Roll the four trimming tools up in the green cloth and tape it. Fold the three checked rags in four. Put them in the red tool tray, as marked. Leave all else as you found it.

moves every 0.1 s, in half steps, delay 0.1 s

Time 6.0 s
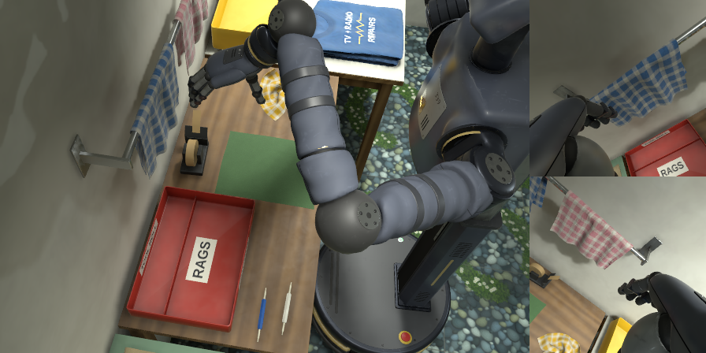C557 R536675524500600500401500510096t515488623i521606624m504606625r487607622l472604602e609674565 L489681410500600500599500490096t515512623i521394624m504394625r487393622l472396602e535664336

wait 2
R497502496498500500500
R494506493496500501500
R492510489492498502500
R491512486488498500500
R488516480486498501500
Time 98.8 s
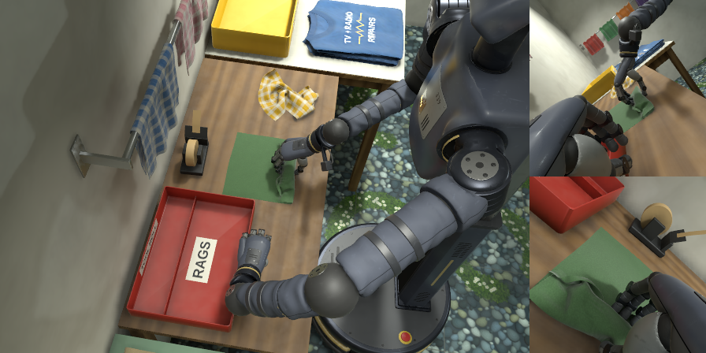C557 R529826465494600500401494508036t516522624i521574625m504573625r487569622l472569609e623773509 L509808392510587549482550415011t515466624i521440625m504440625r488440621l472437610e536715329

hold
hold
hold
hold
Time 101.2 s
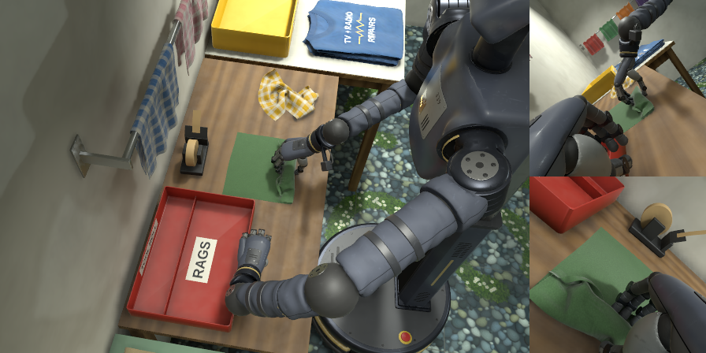C557 R529826465494600500401494508036t516522624i521574625m504573625r487569622l472569609e623773509 L509808392510587549482550415011t515466624i521440625m504440625r488440621l472437610e536715329

hold
hold
hold
hold
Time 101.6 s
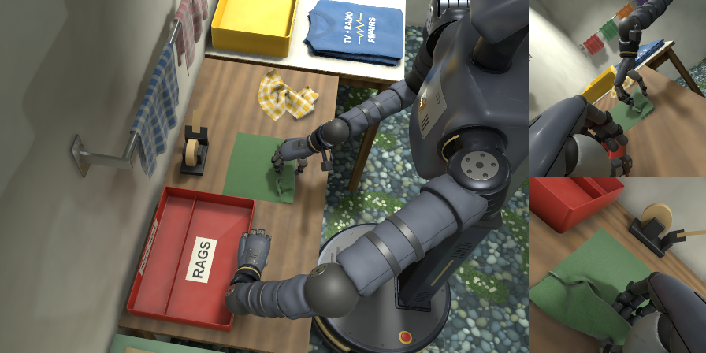C557 R529826465494600500401494508036t516522624i521574625m504573625r487569622l472569609e623773509 L509808392510587549482550415011t515466624i521440625m504440625r488440621l472437610e536715329

hold
hold
hold
hold
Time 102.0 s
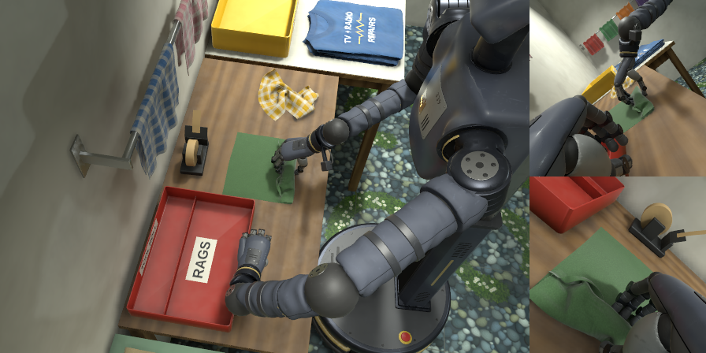C557 R529826465494600500401494508036t516522624i521574625m504573625r487569622l472569609e623773509 L509808392510587549482550415011t515466624i521440625m504440625r488440621l472437610e536715329

hold
R500500500500500500500
hold
Ri500495500
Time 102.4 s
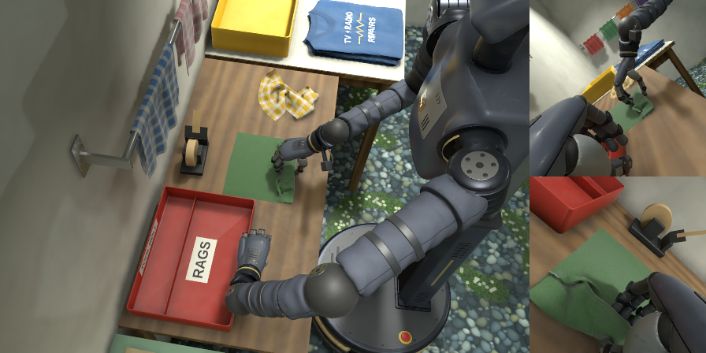C557 R529826465494600500401494508035t516523624i521573625m504573625r487569622l472569609e623773509 L509808392510587549482550415011t515466624i521440625m504440625r488440621l472437610e536715329

Rm500497500l500499500
R500500500500500500500r500498500
Rt500507499i500495499m500497499l500499500
Ri500495499m500497499r500498500l500499500
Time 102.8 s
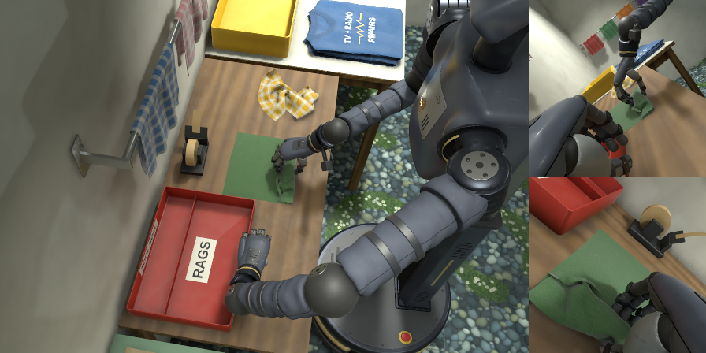C557 R529825465493600500401493508033t515524624i521572626m504572626r488567622l472569609e623773509 L509808392510587549482550415011t515466624i521440625m504440625r488440621l472437610e536715329

Rt500507499i500495499
Rl500499500
hold
R502508502m500497500r500499500l500499500
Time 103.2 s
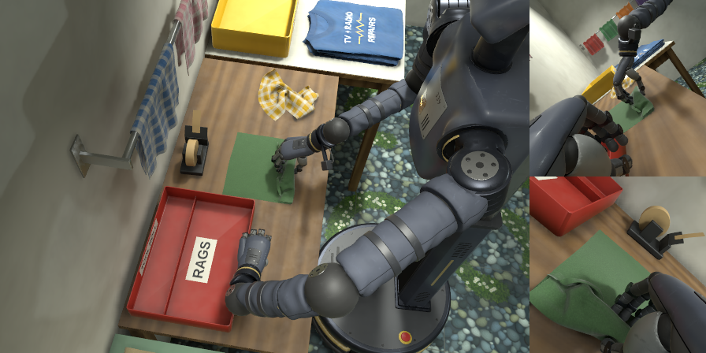C557 R528825465493600500401493508030t515526624i521570625m504571625r488565622l472568609e623773509 L509808392510587549482550415011t515466624i521440625m504440625r488440621l472437610e536715329

R502514502499500496500i500496500
R504518501500500492500i500497500m500498500r500500499
Rt500500499i500501500m500501500r500505500l500505500
R506518501500500492500t500493500i500506500m500505500r500511500l500511500
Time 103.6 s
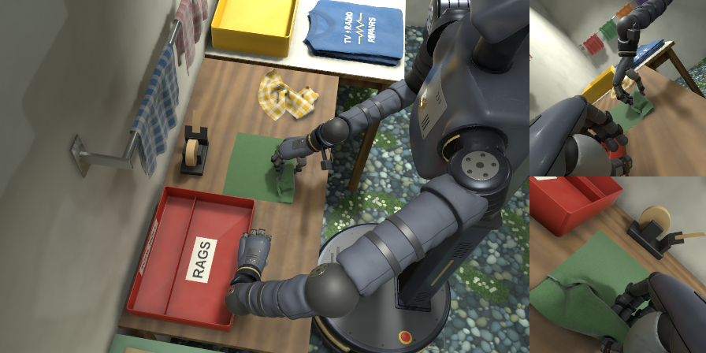C557 R528825465494600500401494508030t515526624i521570625m504571625r488565622l472567609e622773509 L509808392510587549482550415011t515466624i521440625m504440625r488440621l472437610e536715329

Rt500490500i500508500m500507500r500512500l500513500
R502510502t500491501i500506501m500506500r500509500
Ri500503500m500503500
Rt500496500
